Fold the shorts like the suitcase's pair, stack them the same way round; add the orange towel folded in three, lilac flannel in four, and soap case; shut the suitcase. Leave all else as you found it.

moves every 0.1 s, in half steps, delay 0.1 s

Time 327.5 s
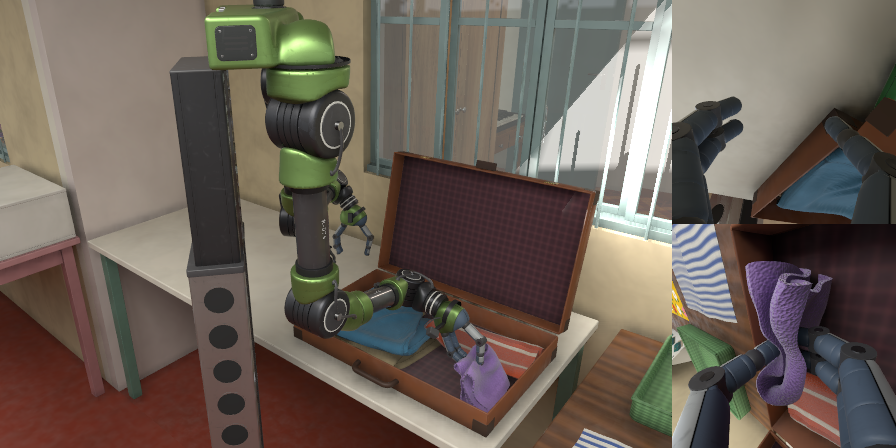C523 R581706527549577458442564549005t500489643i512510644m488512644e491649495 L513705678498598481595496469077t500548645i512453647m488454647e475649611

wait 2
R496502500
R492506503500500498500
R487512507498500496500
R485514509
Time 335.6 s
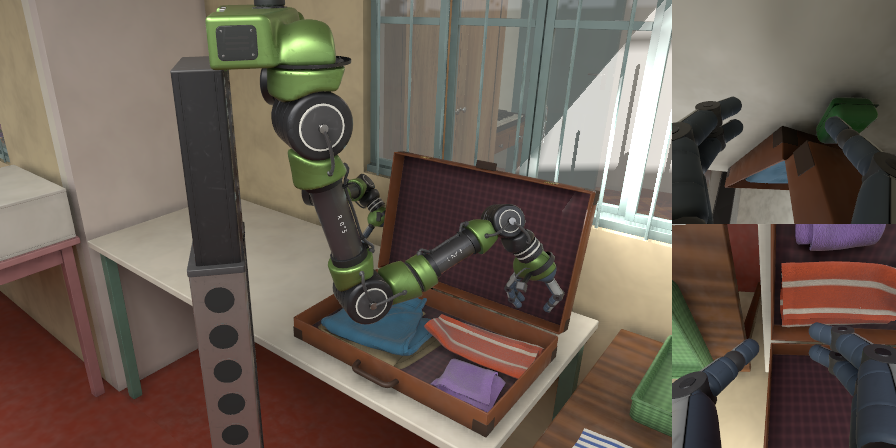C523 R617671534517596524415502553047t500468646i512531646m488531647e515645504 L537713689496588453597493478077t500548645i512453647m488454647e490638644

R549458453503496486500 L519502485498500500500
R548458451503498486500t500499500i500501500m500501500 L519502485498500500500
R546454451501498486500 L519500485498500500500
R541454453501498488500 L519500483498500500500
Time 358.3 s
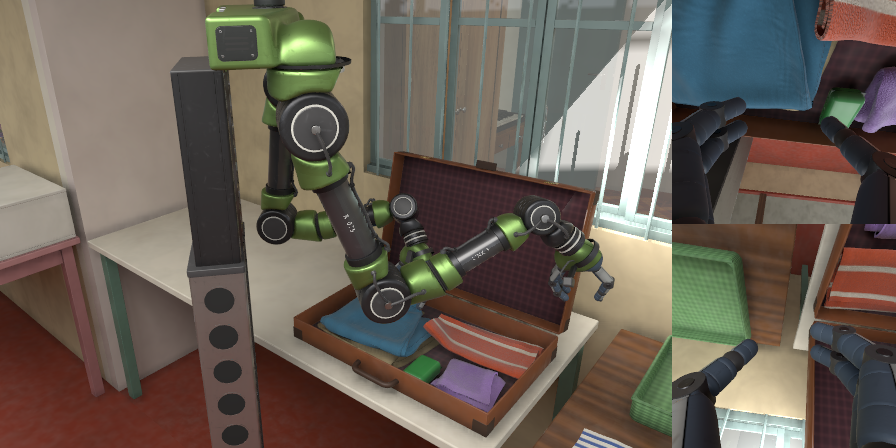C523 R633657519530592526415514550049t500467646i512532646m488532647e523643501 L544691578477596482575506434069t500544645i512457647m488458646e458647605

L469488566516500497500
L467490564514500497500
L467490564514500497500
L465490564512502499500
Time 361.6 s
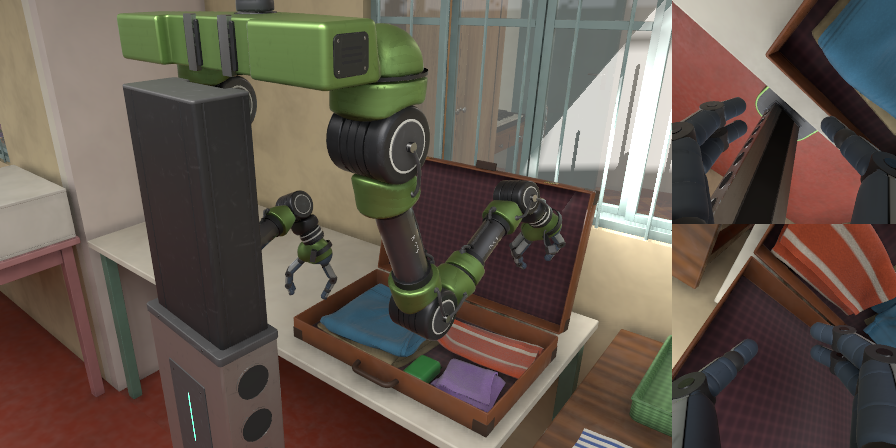C523 R619657565508592539402514487049t500467646i512532646m488532647e544643483 L478687574482598493598518495069t500544645i512457647m488458646e423643508

B485459562
B487464555
B489470547
B491476538
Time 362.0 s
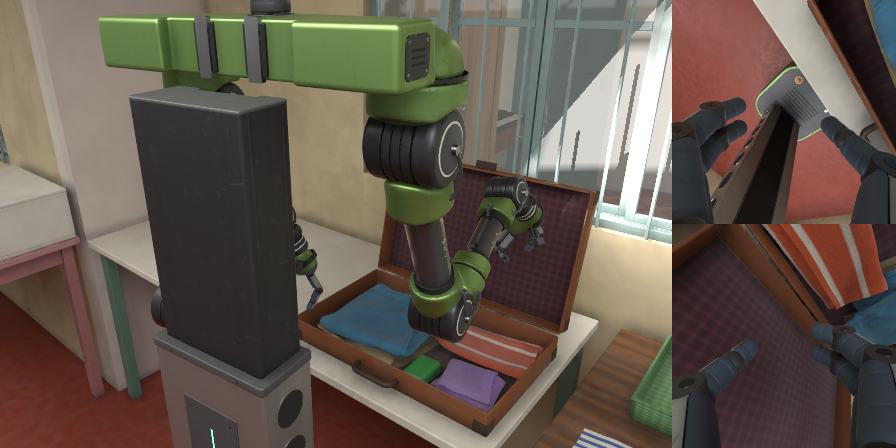C523 R611657576500592540406514469049t500467646i512532646m488532647e551643481 L470686558483598490597518514069t500544645i512457647m488458646e428643485

B493482528
B495489517
B498496507
hold
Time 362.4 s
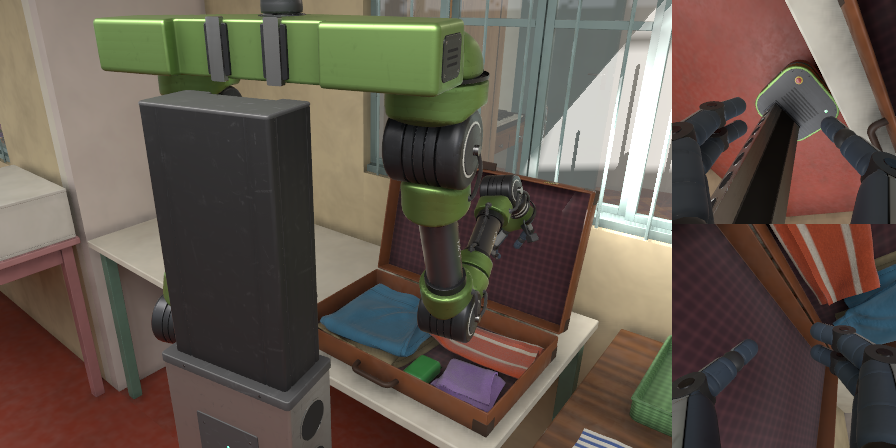C523 R609657578498592540407514465049t500467646i512532646m488532647e554643481 L469687554483598489597518518069t500544645i512457647m488458646e430643478

hold
hold
hold
hold
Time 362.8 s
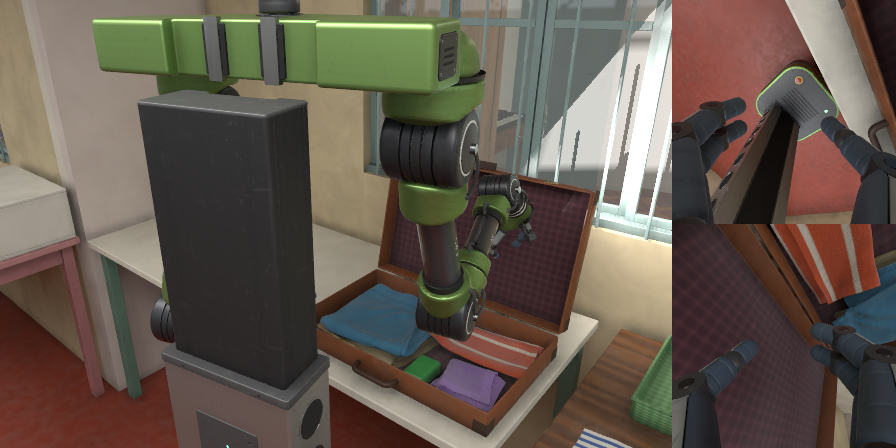C523 R608657579499592540407514465049t500467646i512532646m488532647e553643481 L468687555483598489597518518069t500544645i512457647m488458646e430643478

R499486498500498500500
R497470502497496500500t500501500m500499500
R494450509497494500500i500499500
R493436515496492501500i500500501
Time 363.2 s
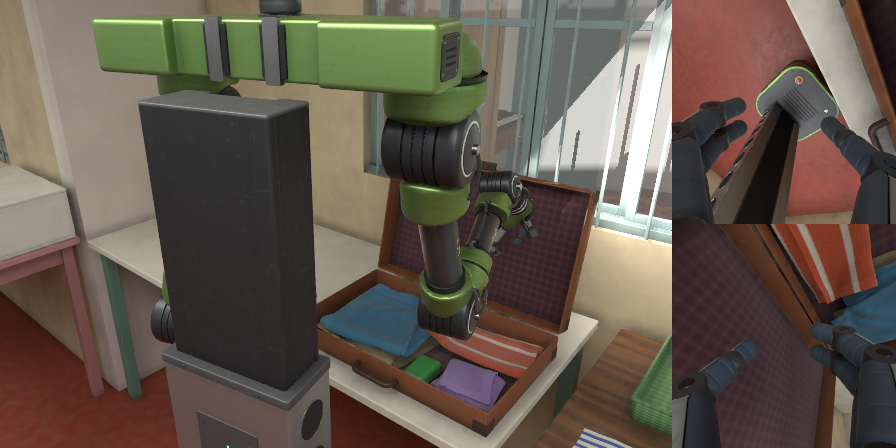C523 R608653579498592539408513463048t500467646i512532646m488532647e555642483 L468687554483598489597518518069t500544645i512457647m488458646e430643478

R491428519496490501500t500505499i500497500m500496499
R493426522494490499500t500502500m500498500
R494428523494490499500t500506499i500495499m500495499
R493428525494490499500t500501500i500498500m500499500
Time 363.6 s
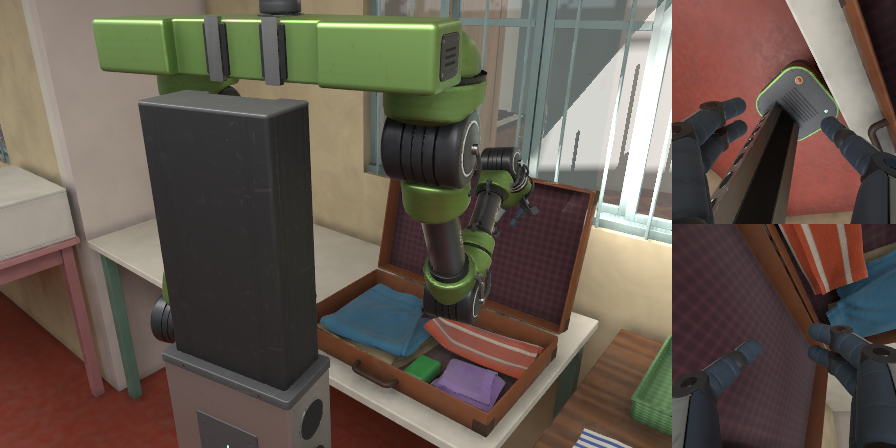C523 R607638583496593535411512457040t500472645i512529646m488528646e559637492 L468687555483598489597518518069t500544645i512457647m488458646e430643478

R492430527496490501500t500504500i500497500m500497500
R492430530496490501500t500499500i500500501m500501500
R494432533494490499500t500499500i500499500m500500501
R495432535494490499500t500500501
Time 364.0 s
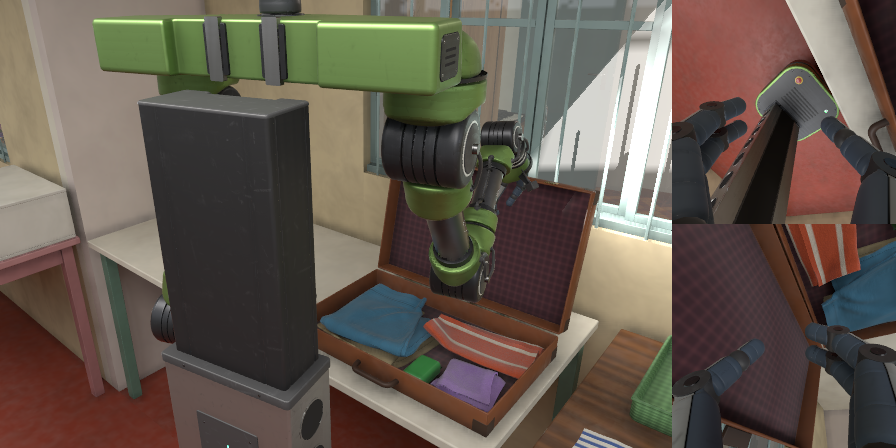C523 R606628588494594532413511451039t500472645i512528647m488528646e563631502 L468687555483598489597518518069t500544645i512457647m488458646e430643478

R496434537494488499500t500505499i500497499m500497499
R496436539496488501500t500502500i500498500m500497500
R495438542494488499500t500505499i500495499m500495499
R498442546494490499500t500499500i500499500m500499500
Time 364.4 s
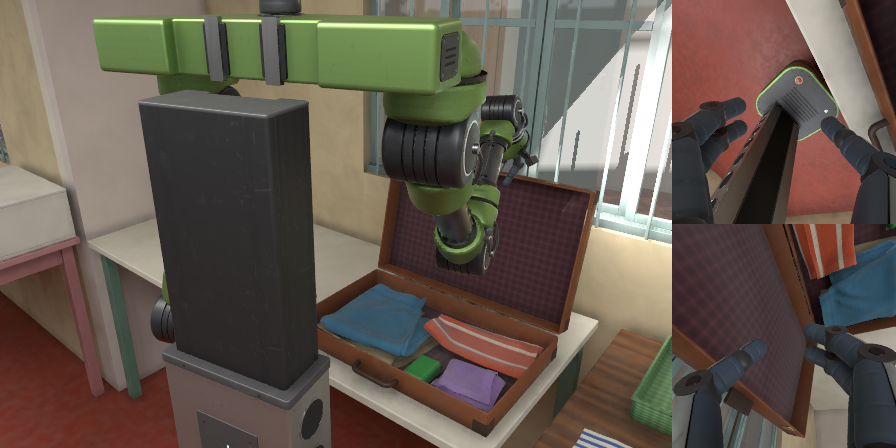C523 R605616596492596528417509445033t500475645i512525646m488525646e566622512 L468687555483598489597518518069t500544645i512457647m488458646e430643478

R499446552494490499500
R500452556494488499500t500498501
R499460562493486500500
R500470566493486500500
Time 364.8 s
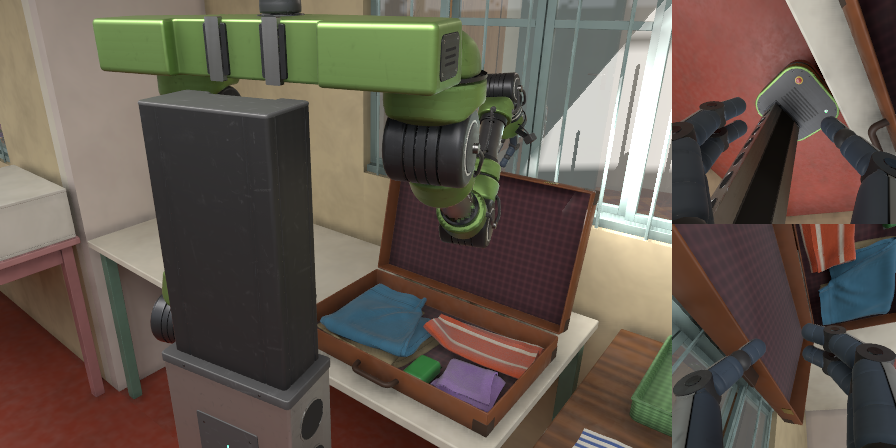C523 R605608606490597523422507438034t500474646i512525646m488525646e569610522 L468687555483598489597518518069t500544645i512457647m488458646e430643478

R502476569493486500500
R503482571494486499500
R506486571494486499500
R508492570494486499500
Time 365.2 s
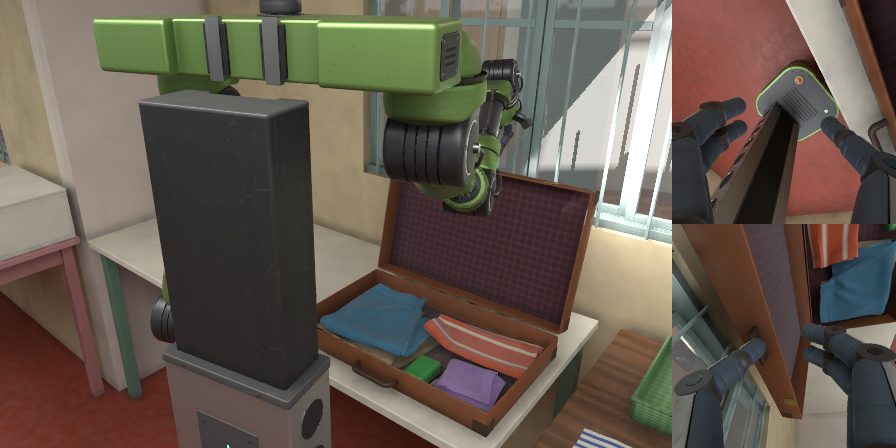C523 R606605619488598517427503431034t500474646i512525646m488525646e570597530 L468687555483598489597518518069t500544645i512457647m488458646e430643478

R514500569494486499500
R516512565496488498500
R514518551497492500500
R511518536499494498500
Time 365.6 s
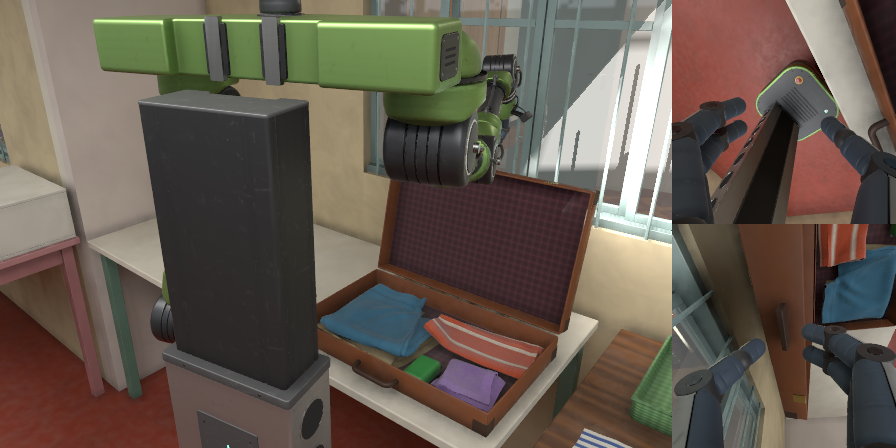C523 R608606631487598512433501426034t500474646i512525646m488525646e572581536 L468687555483598489597518518069t500544645i512457647m488458646e430643478

R507512520
hold
hold
R499498496
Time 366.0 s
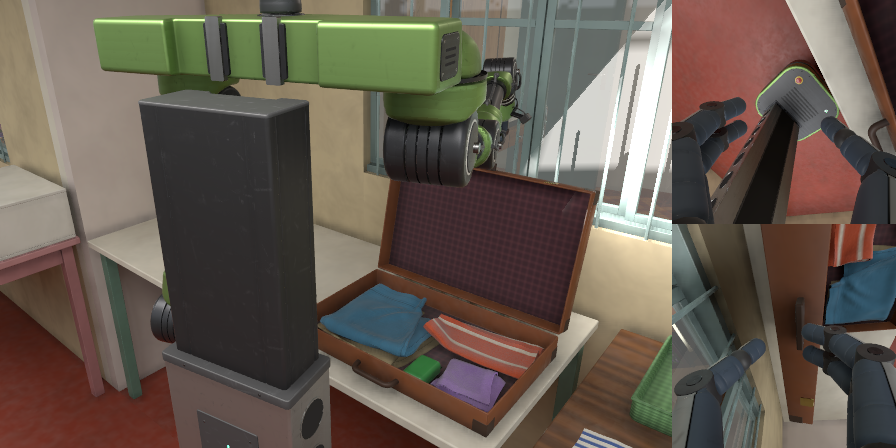C523 R609608634488599512434501425034t500474646i512525646m488525646e572577537 L468687555483598489597518518069t500544645i512457647m488458646e430643478

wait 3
R498498497
hold
hold
R495498496498500501500t500501500m500499501
R492500496496500501500t500502500i500498501m500498501
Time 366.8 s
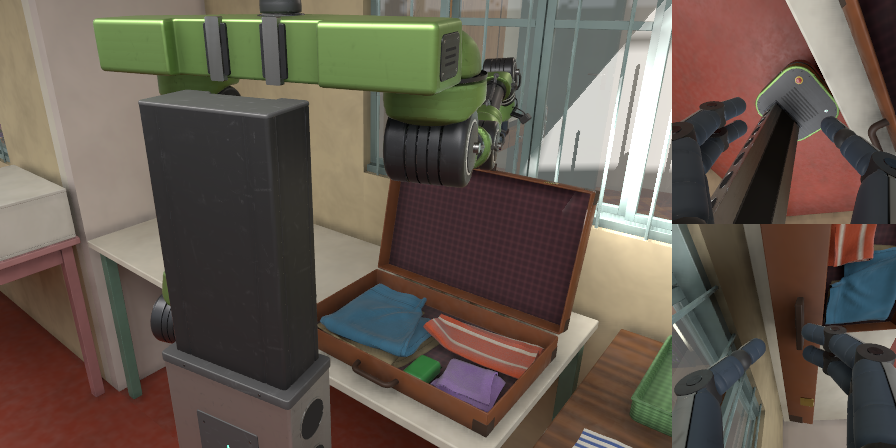C523 R609608634488599512434501425033t500474646i512525646m488525647e572577537 L468687555483598489597518518069t500544645i512457647m488458646e430643478

R489500495493500497500t500506498i500496499m500496499
R488502494492500496500t500503500i500497500m500497500
R488502494489500495500t500505499i500496499m500495499
R490506492489500495500t500511497i500492498m500491498
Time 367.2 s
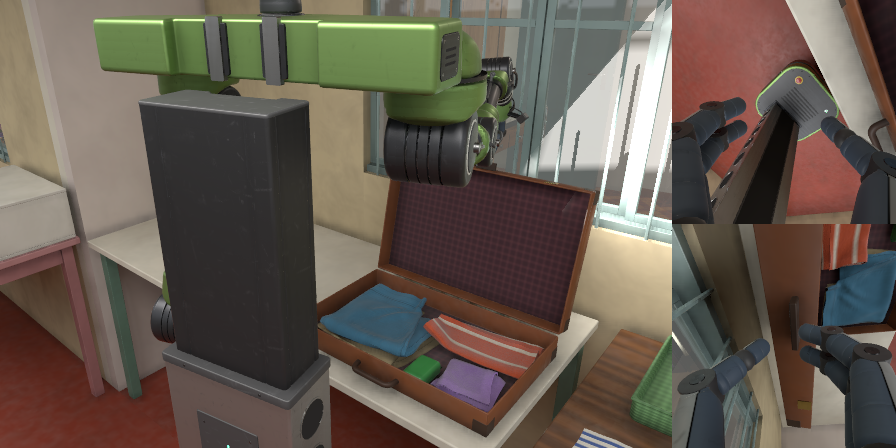C523 R607609633490599506434498425023t500480645i512520646m488520646e571575538 L468687555483598489597518518069t500544645i512457647m488458646e430643478

R491508494489500495500t500502500i500499500m500498500
R491512494489500495500t500506498i500495499m500495499
R493510493t500495502i500502501m500503501
R494512492494500499500
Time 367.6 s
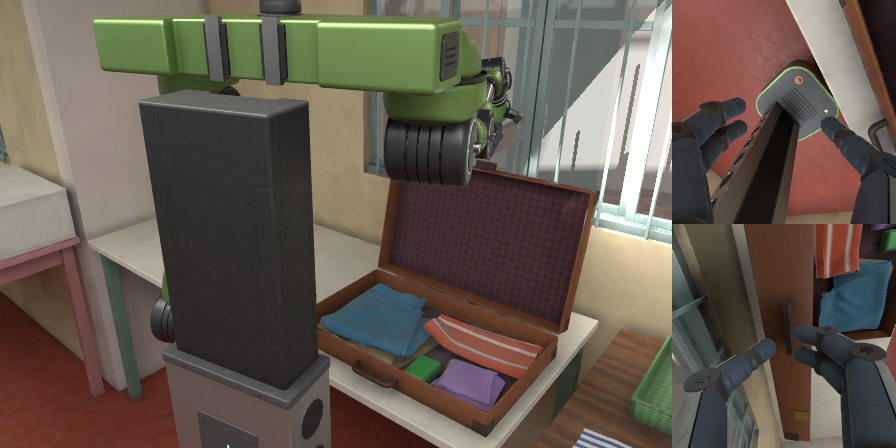C523 R606610633492600501434495425015t500484644i512517645m488516646e569572540 L468687555483598489597518518069t500544645i512457647m488458646e430643478

R496516491m500503501
R495516493i500501501
R497514495
R497508495
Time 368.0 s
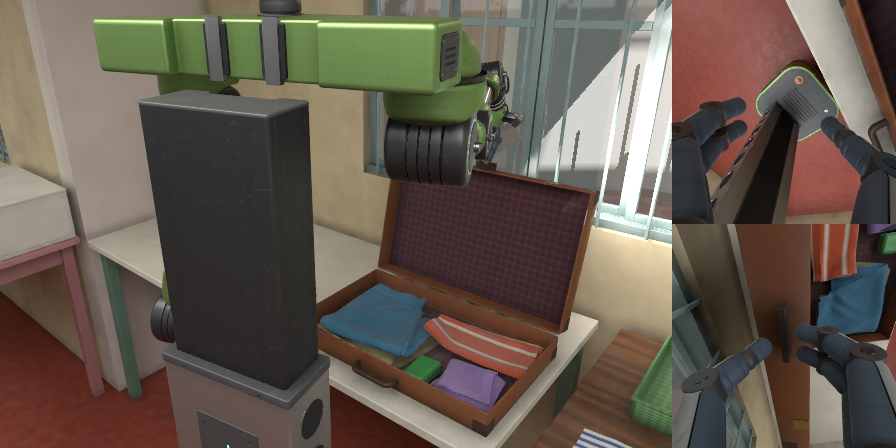C523 R605614632492600499434494425022t500480645i512519647m488519646e569573539 L468687555483598489597518518069t500544645i512457647m488458646e430643478

R499504496
hold
R499500496
hold
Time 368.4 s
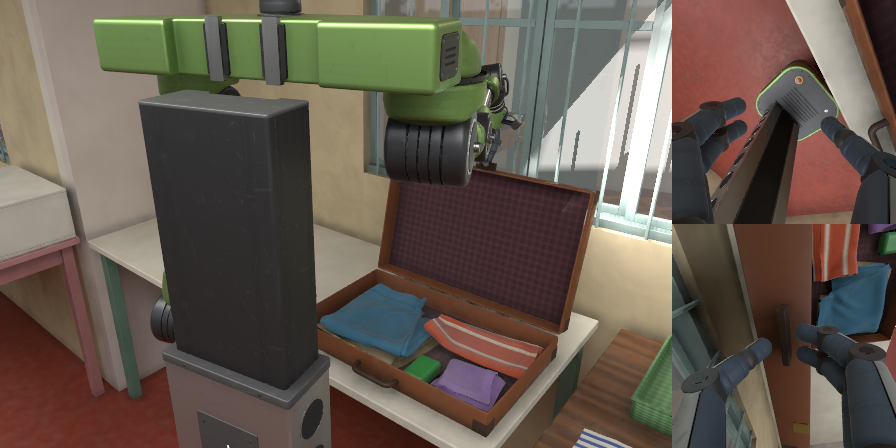C523 R605614632492600499434494425022t500480645i512519647m488519646e569574539 L468687555483598489597518518069t500544645i512457647m488458646e430643478

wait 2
R499500496
R498502494
R500506493
R500506493
R500506493
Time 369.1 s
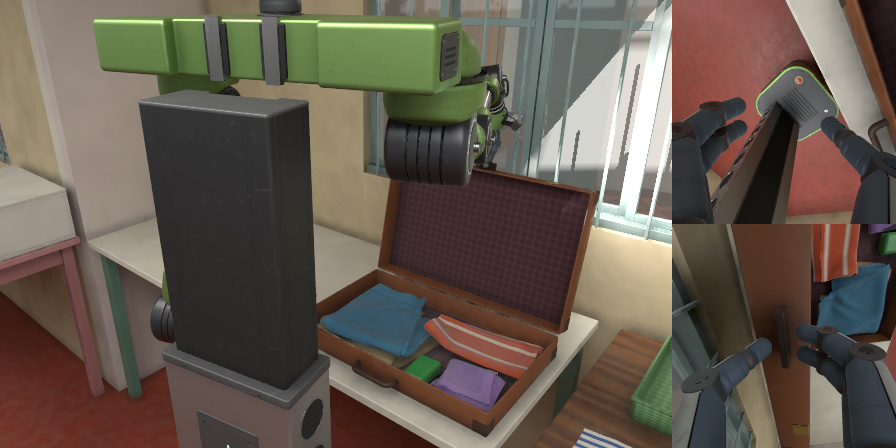C523 R605616632492600499434494425022t500480645i512519647m488519646e569575539 L468687555483598489597518518069t500544645i512457647m488458646e430643478

R498504494502500499500
R498506494
R498506494
R500506493
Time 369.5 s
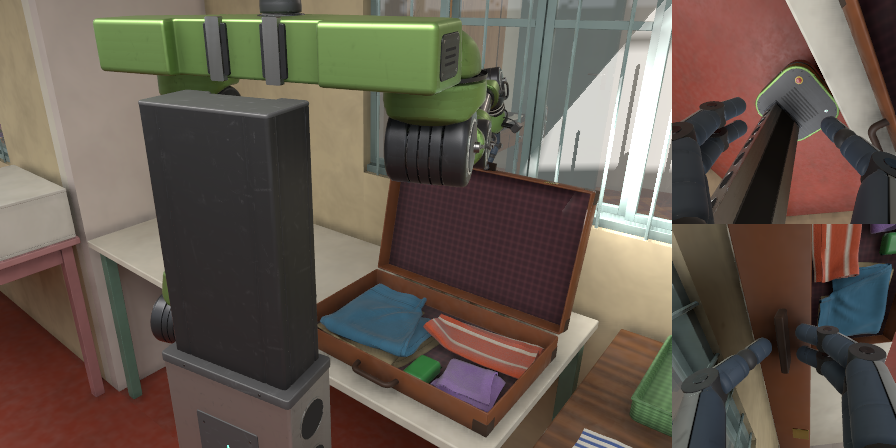C523 R605616631492600500434495425022t500480645i512519646m488519646e569578538 L468687555484598489597518518069t500544645i512457647m488458646e430643478

R500498497
hold
hold
hold
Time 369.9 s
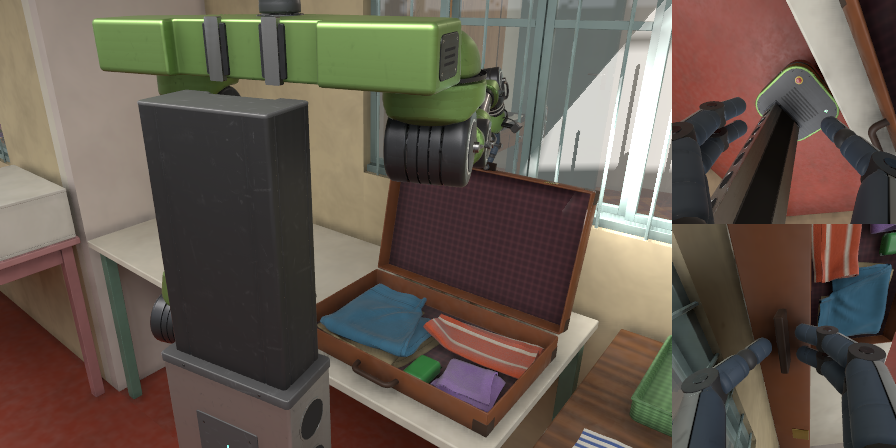C523 R606616632492600500434495425022t500480645i512519646m488519646e569577539 L468687555483598489597518518069t500544645i512457647m488458646e430643478

hold
R497498495
Rt500501500i500499500m500499500
Rt500508497i500494498m500494498
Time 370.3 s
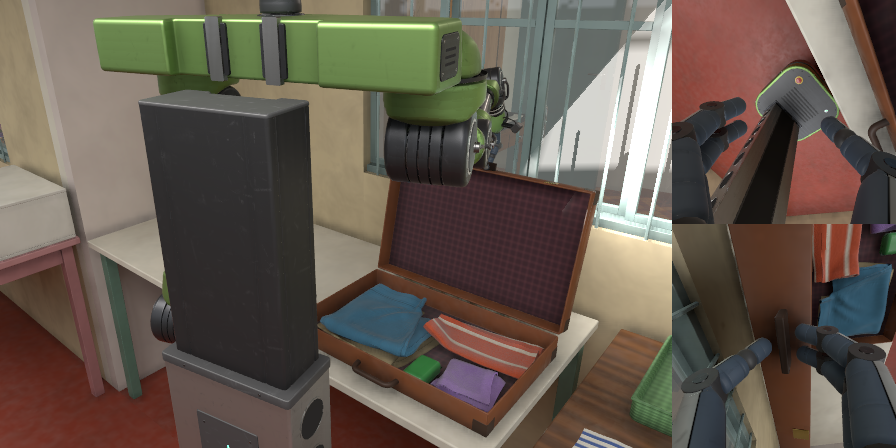C523 R605616631492600500434495425022t500480645i512518646m488519646e569577538 L468687555483598489597518518069t500544645i512457647m488458646e430643478

Rt500516494i500488496m500488496
Rt500522490i500483493m500483493
Rm500487495
Rt500510496i500491498m500492498
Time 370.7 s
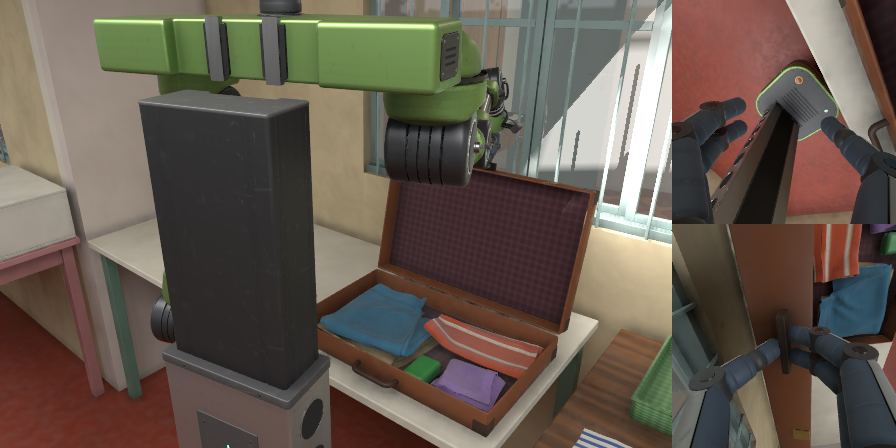C523 R605617632492600500434495425004t500490642i512511644m488510644e569577538 L468687555483598489597518518069t500544645i512457647m488458646e430643478

Rt500513494i500489496m500489496
Rt500514493i500488495
Rt500516492i500487495m500488495
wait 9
R498498494
hold
hold
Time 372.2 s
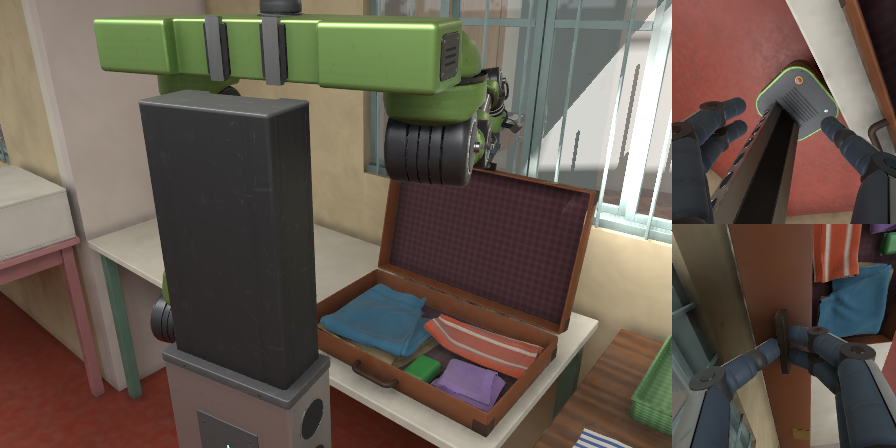C523 R605617631492600500434495425003t500490642i512510644m488510644e569578538 L468687555483598489597518518069t500544645i512457647m488458646e430643478

hold
R493496490500498497500
R487494482
R479490473
R474490467502500496500
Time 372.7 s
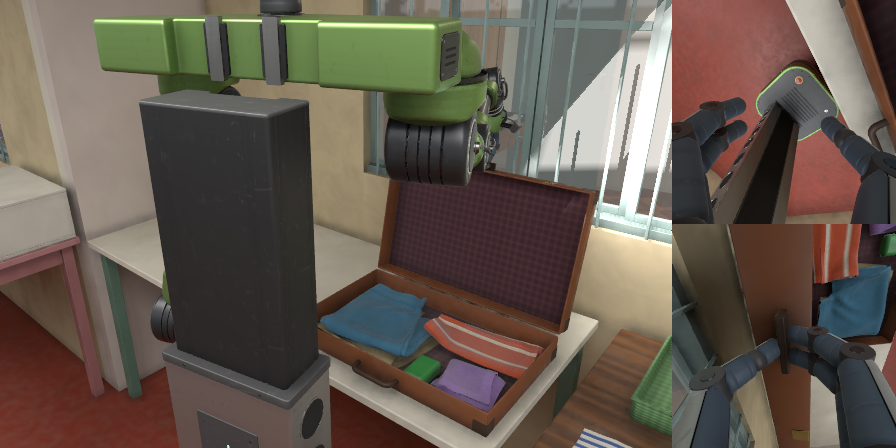C523 R604616629493600500434495425003t500490642i512510645m488510644e567583537 L468687555483598489597518518069t500544645i512457647m488458646e430643478

R472490463
R471490462504500495500
R471490462
R471492462505500497500
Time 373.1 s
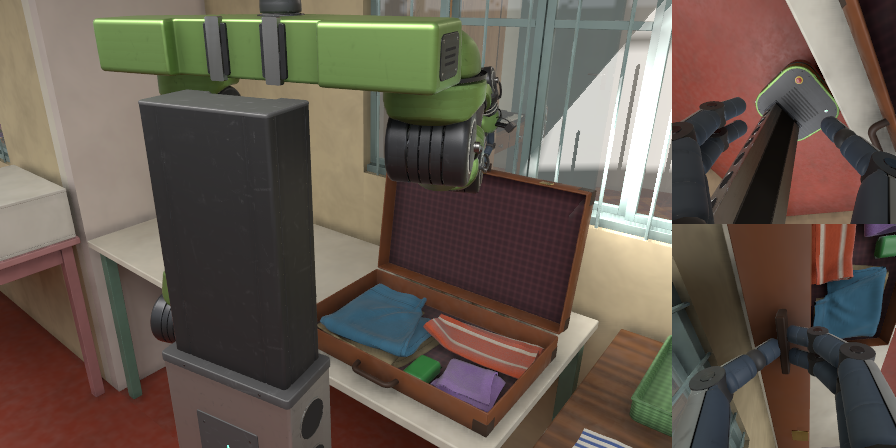C523 R598614624496600502434499425003t500490642i512510645m488510644e564594534 L468687555484598489597518518069t500544645i512457647m488458646e430643478

R471492462
R471494462505500497500
R471494462504500495500
R471496462504500495500
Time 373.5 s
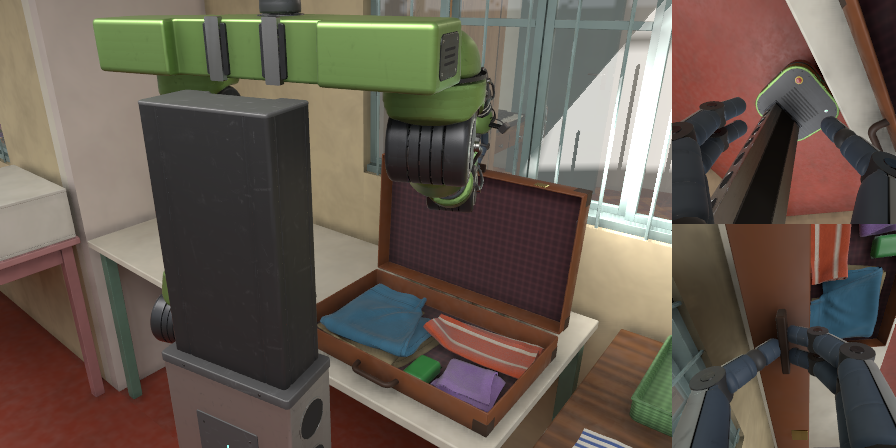C523 R594613618498600505434502425003t500490642i512510645m488510644e561603530 L468687555484598489597518518069t500544645i512457647m488458646e430643478

R471496462504500495500t500516493i500486494
R471498462504500495500
R471498462505500494500
R471500462505500494500
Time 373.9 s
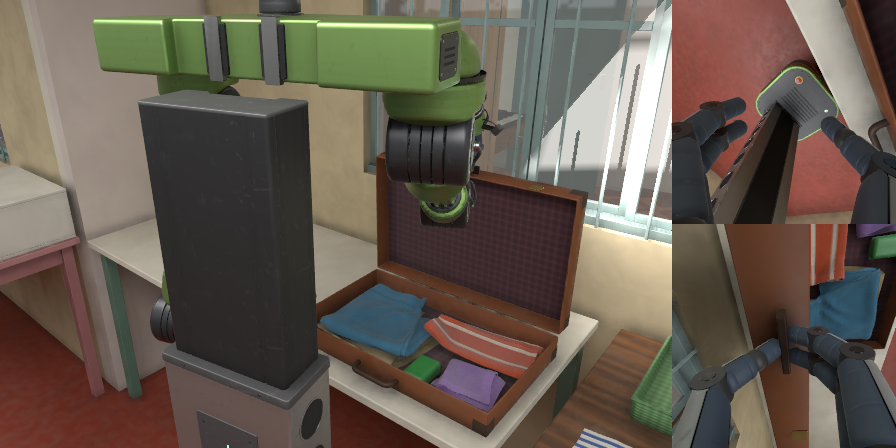C523 R588613612501600507434506425002t500491642i512510645m488510644e557610526 L468687555484598489597518518069t500544645i512457647m488458646e430643478

R471500462507500495500
R474502462507500495500
R474502462507500493500
R473504461507500493500
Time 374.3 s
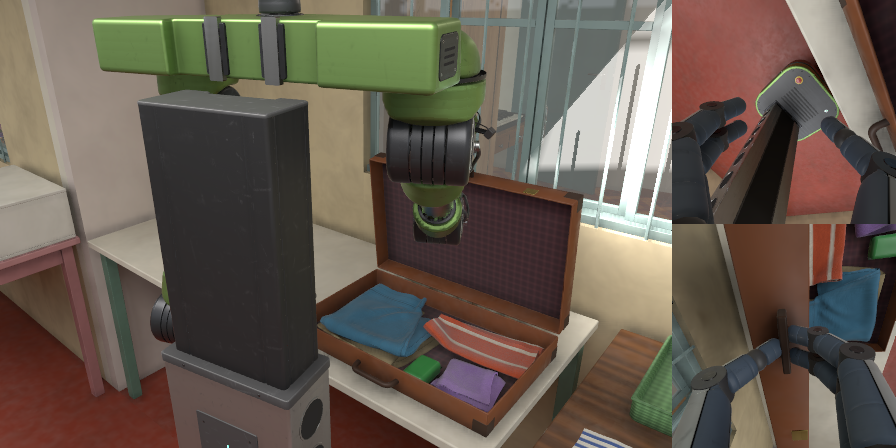C523 R582613606506599512435513425002t500491642i512510645m488510645e553617522 L468687555484598489597518518069t500544645i512457647m488458646e430643478

R473504461507500493500
R473506461507500493500
R474506462507500493500
R474508462507500493500
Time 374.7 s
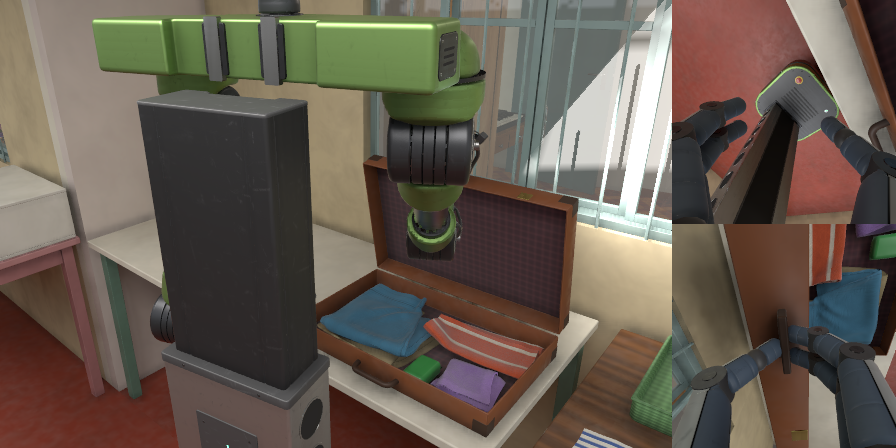C523 R578614600510598517435519426002t500491642i512510645m488510645e549623516 L468687555484598489597518518069t500544645i512457647m488458646e430643478

R474508462507500493500
R474508462507500493500t500514493i500485492m500487494
R480508468505500494500
R484506474505500497500
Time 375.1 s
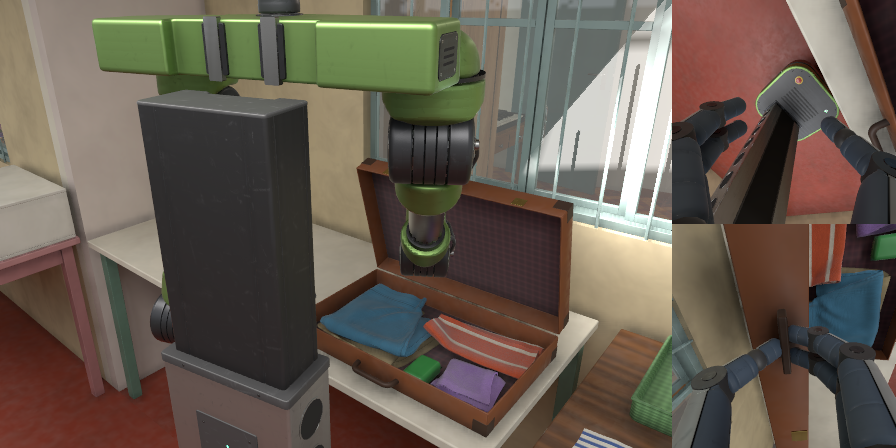C523 R572615594514597521436525427002t500491642i512510645m488510645e545629510 L468687555484598489597518518069t500544645i512457647m488458646e430643478

hold
hold
R504500495
hold
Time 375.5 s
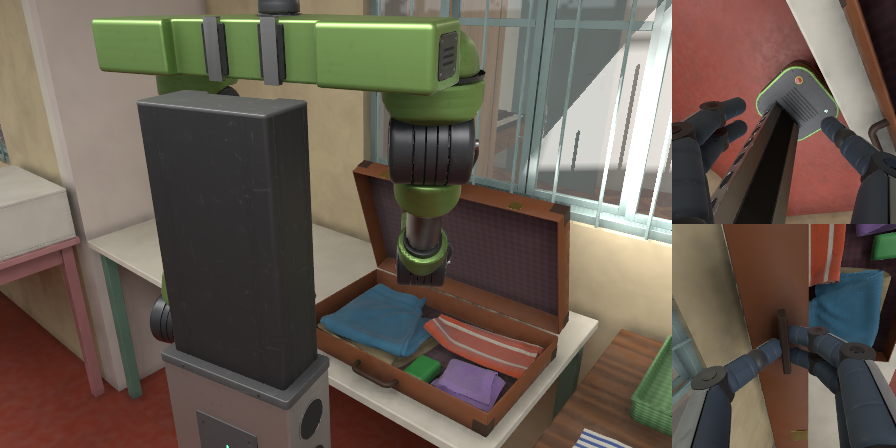C523 R571616592515596523437527427002t500491642i512510645m488510645e544630508 L468687555484598489597518518069t500544645i512457647m488458646e430643478

hold
R498502490500502497500
R491506484504502495500
R483510475505502494500
R477512467507502493500
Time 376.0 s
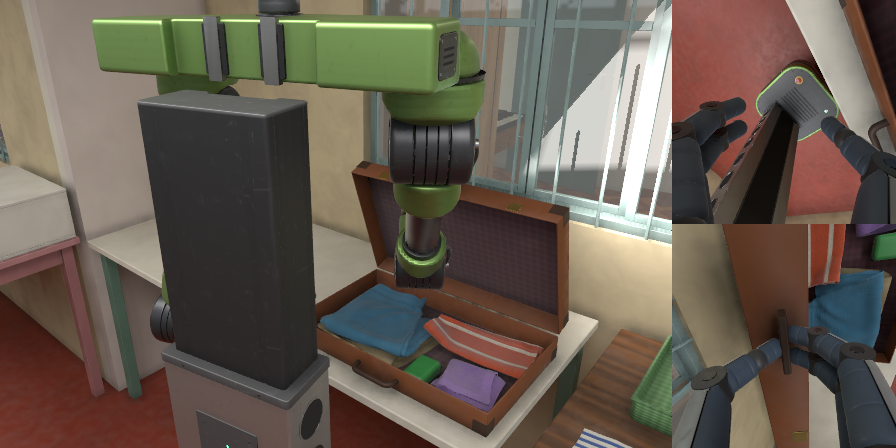C523 R568617590518595525437531429002t500491642i512510645m488510645e542632505 L468687555484598489597518518069t500544645i512457647m488458646e430643478

R472516463507500493500
R472518463509500491500
R472518463509500491500
R472518463509500491500
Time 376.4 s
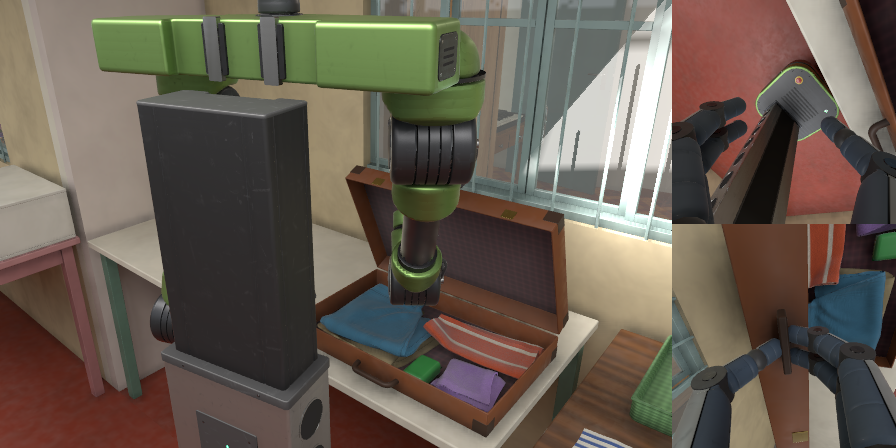C523 R564620584522593529438537430002t500491642i512510645m488510645e539638497 L468687555484598489597518518069t500544645i512457647m488458646e430643478

R472520463509500491500
R473520465509500491500
R473522465509500491500
R473522465509500491500
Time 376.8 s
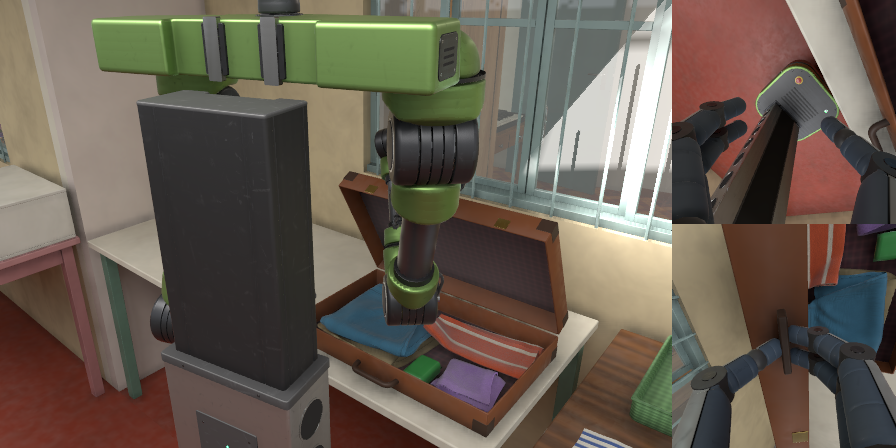C523 R558623579527590535440544433002t500491642i512510645m488510645e536642487 L468687555484598489597518518069t500544645i512457647m488458646e430643478

R473524465509500491500
R473524465509500491500
R473524465509500491500
R474526467507500493500
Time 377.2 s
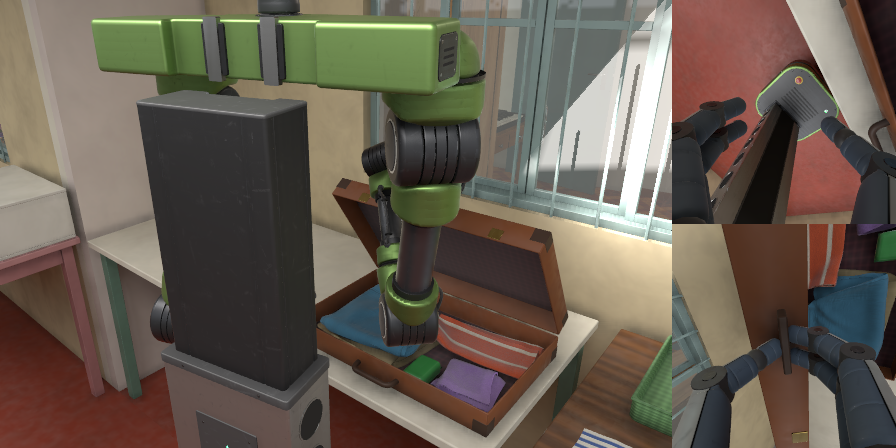C523 R553627573532586540443551435002t500491642i512510645m488510645e534646476 L468687555484598489597518518069t500544645i512457647m488458646e430643478

R474526467507500493500t500513494i500484492m500486494
R474528467507500493500
R474528467509500491500
R475528468509500491500
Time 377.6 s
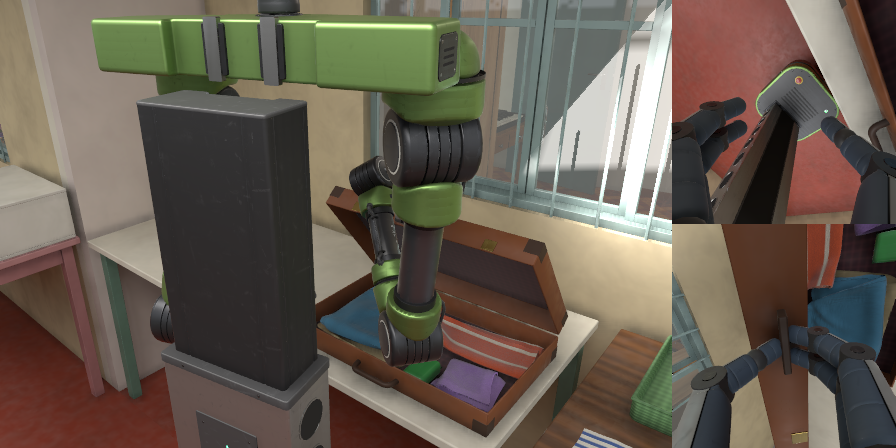C523 R548633567537582544446557438002t500491642i512510645m488510645e534648465 L468687555484598489597518518069t500544645i512457647m488458646e430643478

R475530468508502494500
R478530469508502494500
R478530469507500493500
R477532470507500493500
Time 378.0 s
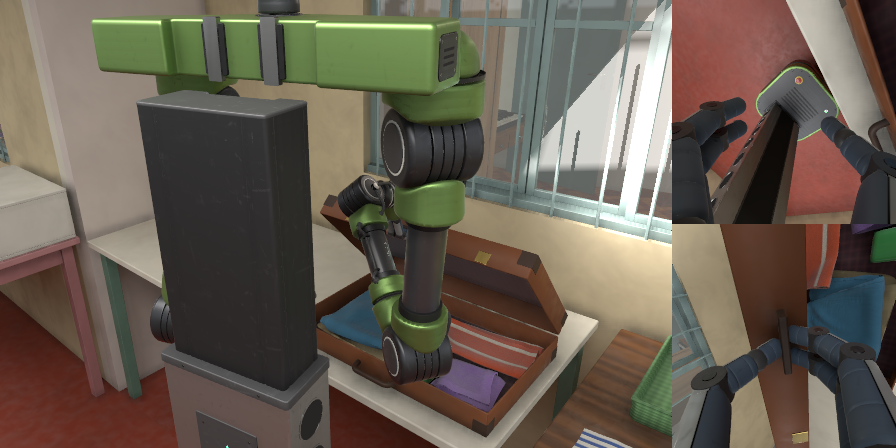C523 R544637562540578548448562441002t500491642i512510645m488511645e536649455 L468687555484598489597518518069t500544645i512457647m488458646e430643478

R477532470507500493500
R478534472507500493500
R479534470507500493500
R479534470507500493500
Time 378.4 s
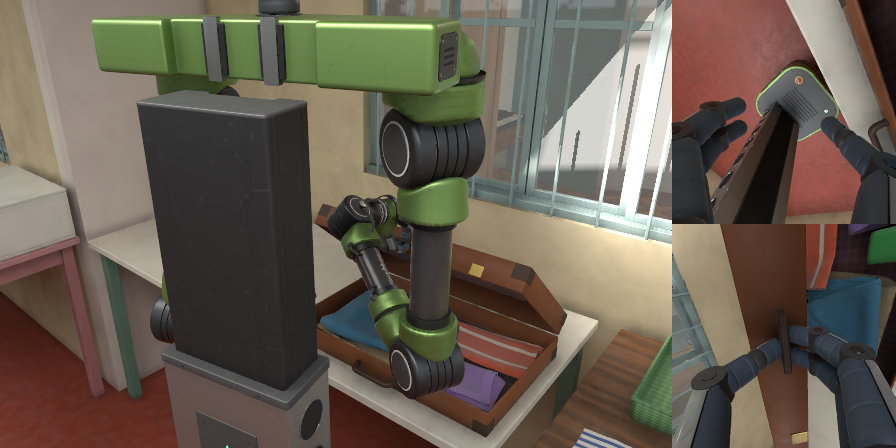C523 R540643558543574551451567444002t500491642i512510645m488511645e540649447 L468687555484598489597518518069t500544645i512457647m488458646e430643478

R481536472507500493500
R479536473507502493500
R481538472507502493500
R482538474507500495500
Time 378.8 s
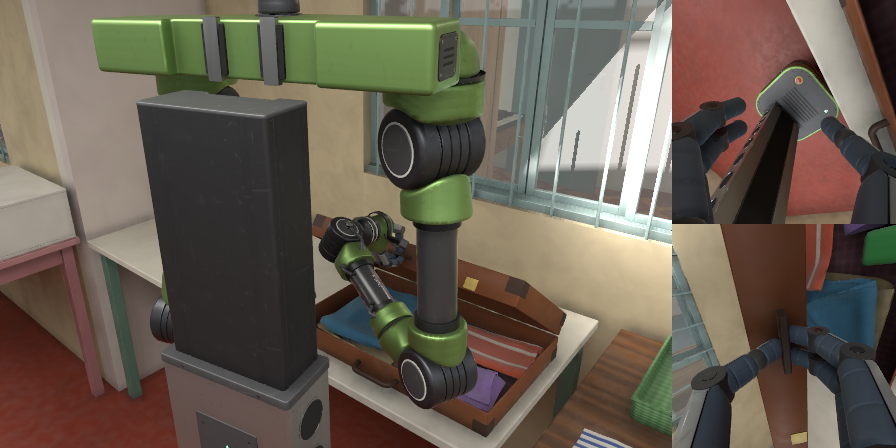C523 R536650553547569555455573448002t500491642i512511645m488511645e543648442 L468687555484598489597518518069t500544645i512457647m488458646e430643478

R482538474505500494500t500512495i500483491
R483538475505500494500
R485532479505502494500
R489524484505502497500
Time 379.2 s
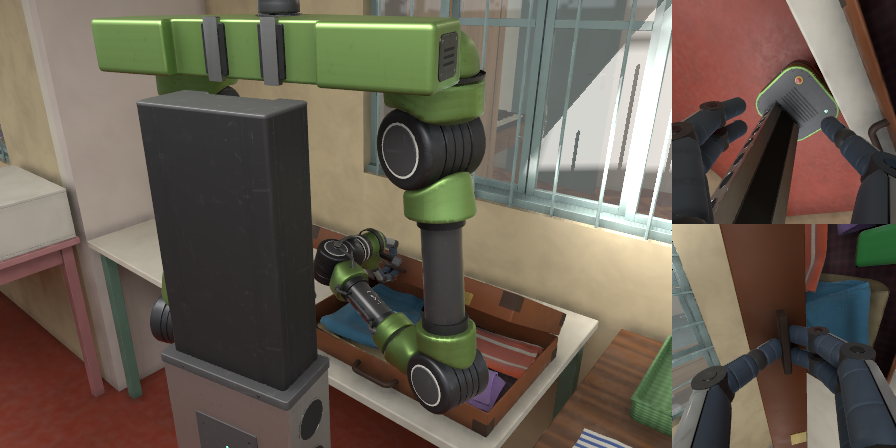C523 R533656550549565557457576451002t500491642i512510645m488511645e547647439 L468687555484598489597518518069t500544645i512457647m488458646e430643478

R495514489
R498506494502500499500
hold
hold
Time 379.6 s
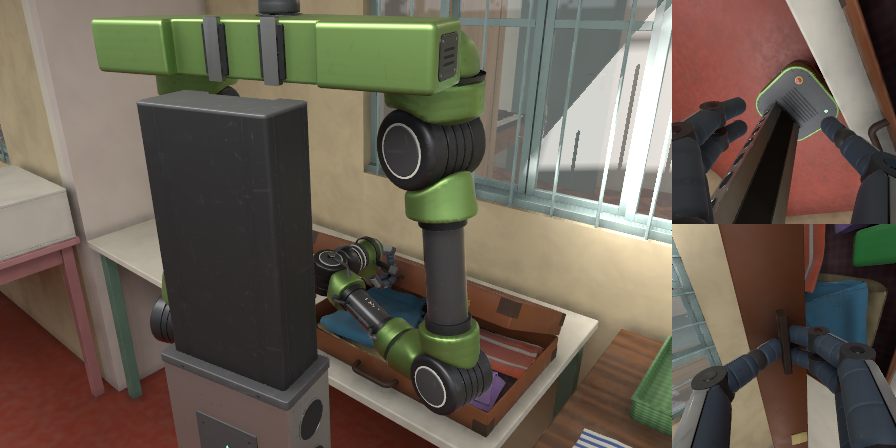C523 R532658549550564559458577452002t500491642i512510645m488511645e548647439 L468687555484598489597518518069t500544645i512457647m488458646e430643478

hold
R498506497
R492512496
R487522492502502499500
R485528489505502497500
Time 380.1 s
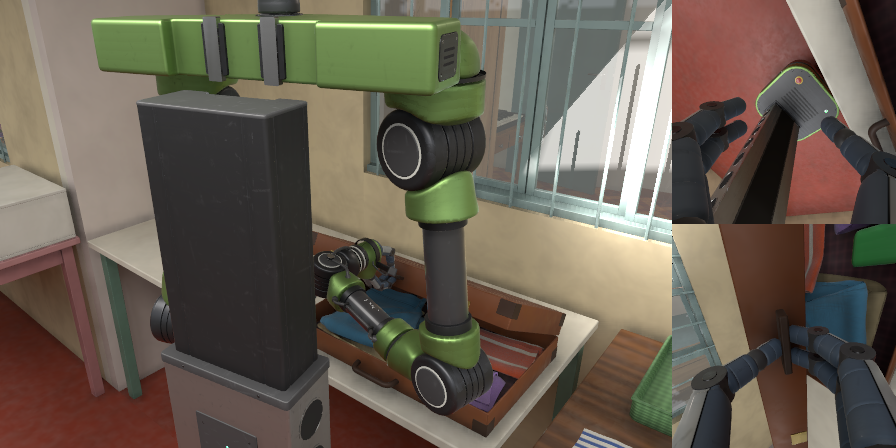C523 R531659548550564558458577452002t500491642i512510645m488511645e548647439 L468687554484598489597518518069t500544645i512457647m488458646e430643478

R484534487505500494500
R482534485505500494500
R482536485505500494500
R484536487507500495500t500511496m500485493
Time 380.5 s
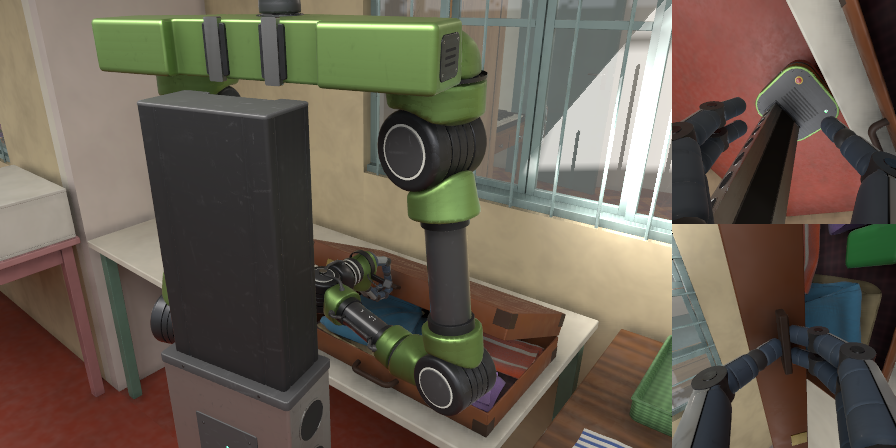C523 R529666545553559561461581456002t500491642i512511645m488511645e549647439 L468687554483598489597518518069t500544645i512457647m488458646e430643478

R484536487507500495500
R484536487507500495500
R485536489505500494500
R485536489505500494500
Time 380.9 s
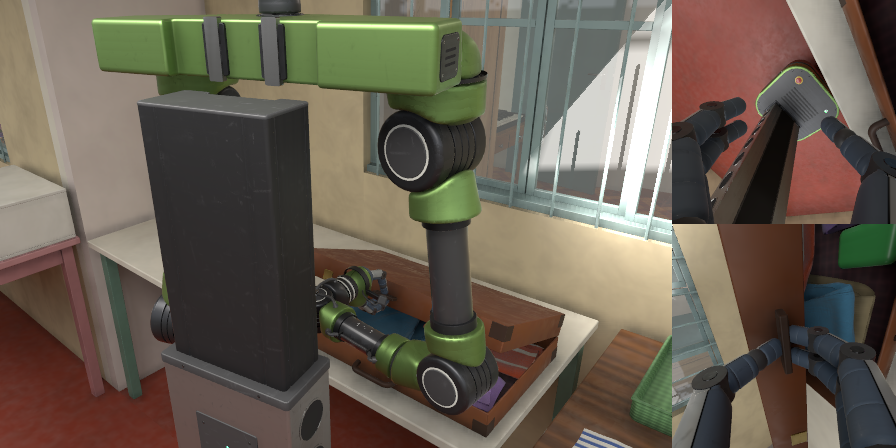C523 R526673543555554563464584459002t500491642i512511645m488511645e550647440 L468687554483598489597518518069t500544645i512457647m488458646e430643478

R485536489505500494500
R486538490507500495500
R486538490507500495500
R486538490507502495500
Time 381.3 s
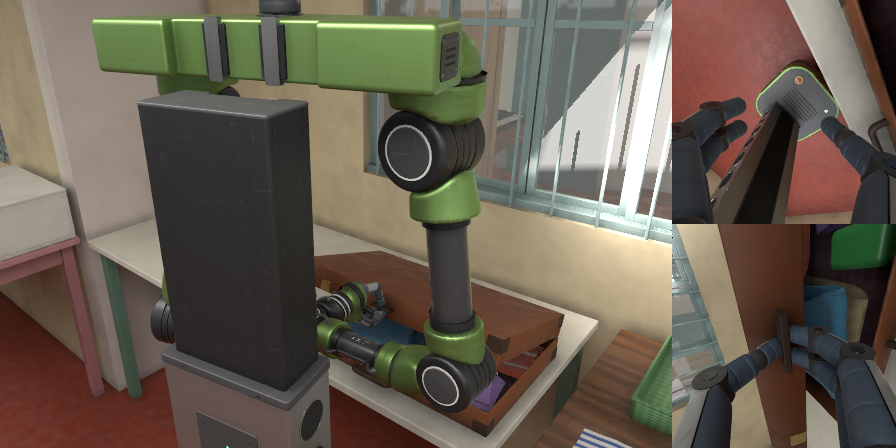C523 R525679541557549566467587463002t500491642i512511645m488511645e549647442 L468687554483598489597518518069t500544645i512457647m488458646e430643478

R487538492504502495500
R487538492504500495500
R487538492507500495500
R487538492507500495500
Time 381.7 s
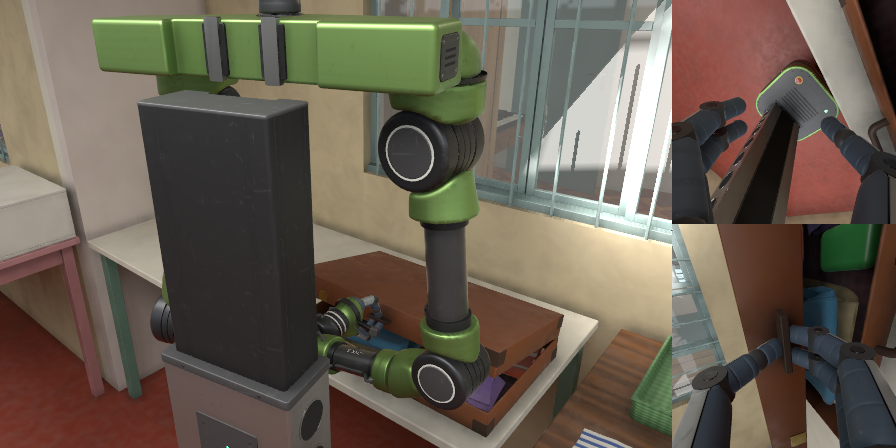C523 R523685539559545567470589466002t500491642i512511645m488511645e547648444 L468687554483598489597518518069t500544645i512457647m488458646e430643478

R488538494505500497500
R488538494504500495500
R488538494504500495500
R489538495507500495500
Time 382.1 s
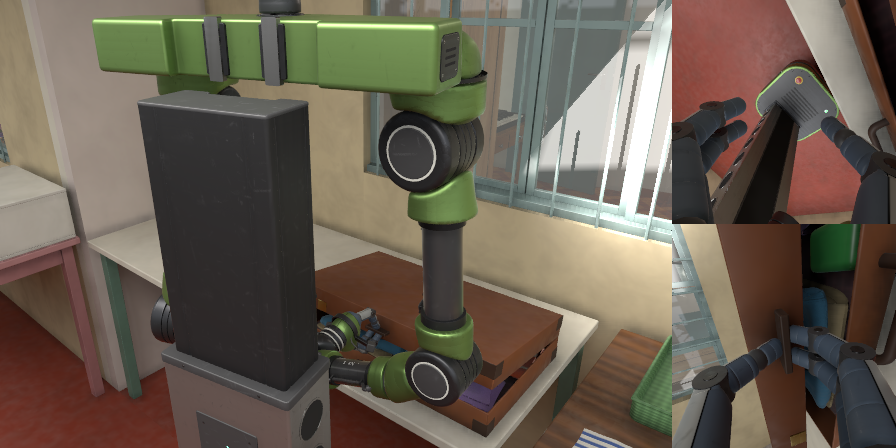C523 R522693538561541568473591469002t500492642i512511645m488511645e544648447 L468687554483598489597518518069t500544645i512457647m488458646e430643478

R489538495507500495500t500510496i500482490m500484492
R489538495505502497500
R490532497505502497500
R493524497
